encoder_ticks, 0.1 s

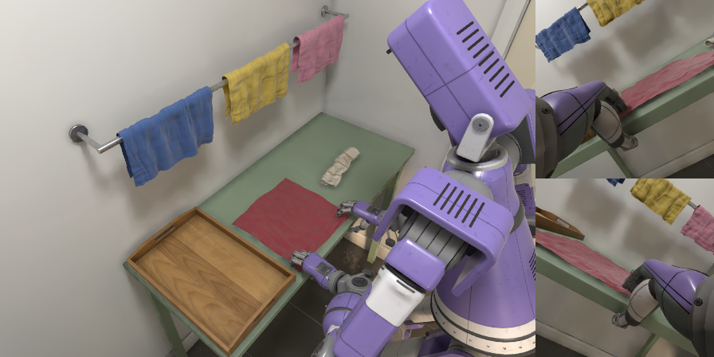R joints -12 18 -23 114 -66 -25 80, 348 -117 -6, 55 9 -83, 83 0 55, 54, tips 15 13 125, 21 80 126, 4 83 126, -13 79 122. L joints 28 48 -80 114 -60 -67 110, 347 123 -7, 55 -9 -83, -83 0 -55, 56, tips 15 -11 125, 21 -80 125, 4 -84 126, -12 -80 122. Torso joints 483. Base. Camera -5 683 972, 49 -55 -68, -76 -65 -2
1908,2257,1785,3350,1294,1764,2955,54,15,13,125,21,80,126,4,83,126,-13,79,122,2364,2594,1142,3350,1367,1288,3299,56,15,-11,125,21,-80,125,4,-84,126,-12,-80,122,483,0,0,2048

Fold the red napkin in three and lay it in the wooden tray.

1902,2262,1784,3356,1305,1760,2949,52,15,9,125,21,68,126,4,85,126,-13,66,121,2360,2597,1141,3357,1370,1286,3295,47,15,-8,124,21,-75,125,4,-72,125,-12,-68,122,482,0,0,2048
